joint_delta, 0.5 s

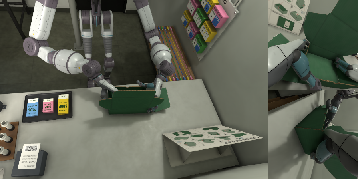R joints 45 28 -48 111 14 -48 -41, 717 11 49, 82 -14 -56, 15 99 -3, 13, tips 21 45 150, 30 80 154, 6 77 153. L joints 25 28 0 105 63 -60 37, 680 221 55, 6 -83 -55, -98 -16 14, 119, tips 24 45 130, 32 -162 129, 6 -159 132. Torso joints 510. Base. Camera 1132 -73 1005, -46 23 -86, 19 97 16

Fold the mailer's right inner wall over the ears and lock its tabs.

R500499498491501505497487t504516495i500485496m500495499 L498495501492508512482500t495496503i499504503m500500500 T499 B500500500
